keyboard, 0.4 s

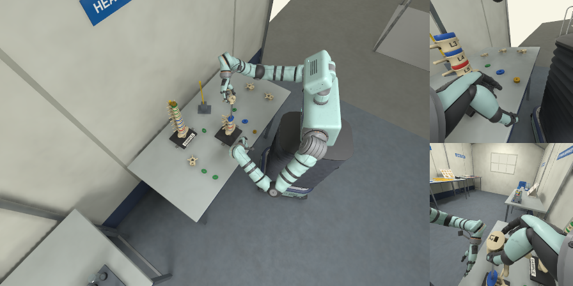R 54 955 766, 46 79 -41, -64 -3 -77, 27, tips 12 11 104, 12 64 105, 6 38 54. L 167 1262 648, 55 82 15, 24 1 -97, 41, tips 13 -3 104, 13 -76 106, 5 -36 62. Base. Camera 2056, -3 89 46, 100 4 0

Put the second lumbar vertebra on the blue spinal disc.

R> f8 x15 L> x1
